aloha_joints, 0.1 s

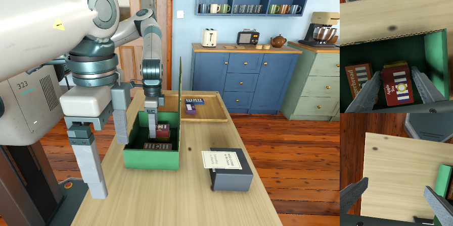R joints 120 56 -94 115 114 -102 60, 491 -311 236, 0 0 -100, 0 100 0, 128. L joints 114 22 -117 114 105 -67 85, 516 68 47, 0 0 -100, -2 100 0, 68. Torso joints 545. Base. Camera 615 -571 497, -4 87 -50, 100 5 1
[1.996, 0.390, -2.034, 1.998, 1.832, -1.161, 1.481, 0.53, 2.099, 0.984, -1.634, 2.000, 1.996, -1.786, 1.054, 1.00, 0.545, 0.000, 0.000, 0.000]

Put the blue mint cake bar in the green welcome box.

[2.018, 0.396, -2.016, 1.995, 1.862, -1.182, 1.467, 0.53, 2.099, 0.985, -1.634, 2.001, 1.996, -1.786, 1.054, 1.00, 0.545, 0.000, 0.000, 0.000]
